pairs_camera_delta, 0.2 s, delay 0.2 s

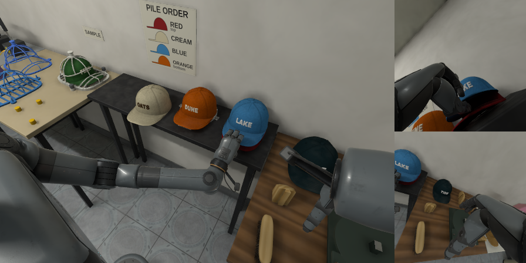R 246 142 392, -2 71 70, 81 -40 43, 96, tips 17 -13 122, 29 106 123, 6 107 125, -18 107 121. L 166 23 819, 45 -41 79, -18 83 53, 9, tips 17 -12 124, 23 -36 107, 6 -38 105, -12 -36 101. Base. Camera 656, 1 -71 -70

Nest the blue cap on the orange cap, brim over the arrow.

R: position x=+0 y=+0 z=+0 | L: position x=+3 y=-4 z=+3 rotation rx=+7.7 ry=+3.4 rz=-2.6 grip=+1 thumb thumb_x=+0 thumb_y=+0 thumb_z=+0 index index_x=+0 index_y=+0 index_z=+0 middle middle_x=+0 middle_y=+0 middle_z=+0 ring ring_x=+0 ring_y=+0 ring_z=+0 | base forward=+0 left=+0 turn_left=+0.0
